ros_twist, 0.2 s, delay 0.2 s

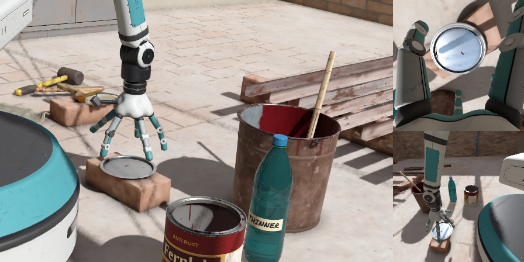R 392 391 140, 0 0 -100, 71 71 0, 158, tips 0 -90 147, 113 -37 129, 53 73 147, -53 73 147, -113 -37 129. Camera 457 -1233 792, 6 94 -34, 99 -3 10

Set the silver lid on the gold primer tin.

twist: {linear: {x: 0.000, y: 0.002, z: -0.086}, angular: {x: 0.00, y: 0.00, z: 0.00}}
gripper: {position: 0.158}
thumb: {thumb_x: 0.000, thumb_y: 0.000, thumb_z: 0.000}
index: {index_x: 0.000, index_y: 0.000, index_z: 0.000}
middle: {middle_x: 0.000, middle_y: 0.000, middle_z: 0.000}
ring: {ring_x: 0.000, ring_y: 0.000, ring_z: 0.000}
little: {little_x: 0.000, little_y: 0.000, little_z: 0.000}
